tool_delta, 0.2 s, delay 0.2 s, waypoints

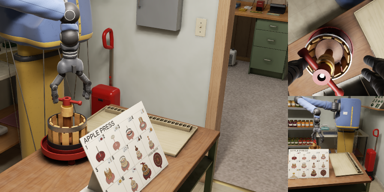R -284 686 1657, 1 100 0, 86 -1 51, 115, tips 0 -70 177, 15 68 178, -15 68 178. Camera 948, 2 37 93, 100 -5 0

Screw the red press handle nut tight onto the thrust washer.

R510509500499500500500t500500500i500500500m500500500
